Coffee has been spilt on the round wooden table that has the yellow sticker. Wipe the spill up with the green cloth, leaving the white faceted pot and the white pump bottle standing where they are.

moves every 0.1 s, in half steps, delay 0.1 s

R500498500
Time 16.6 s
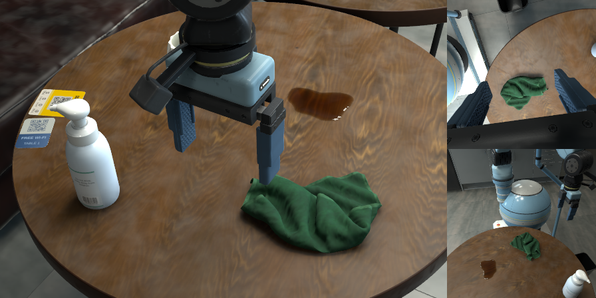C543 R492620370500600500415500552094e581494363

R506506506500506500500
R514520515500514500500
R523536525500526500500
R533550535500536500500
R539558541500542500500
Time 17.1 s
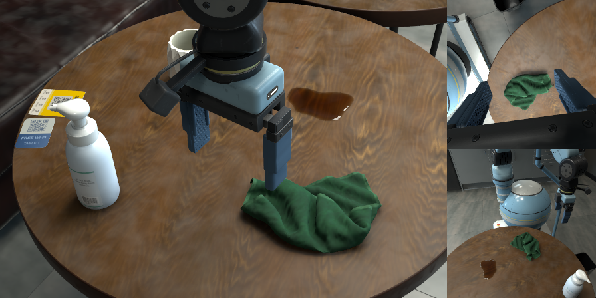C543 R496625373500600500422500563094e580495364

R538560543500544500500
R538560543500544500500
R540562545500544500500
R538560543500544500500
R540558542500544500500
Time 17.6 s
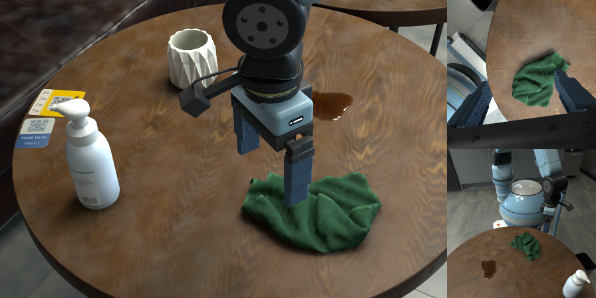C543 R506642385500600500453500588094e577499366

R540556542500542500500
R540554542501542499500
R541556544501544499500
R544556549501544501500
R541548546501538501500
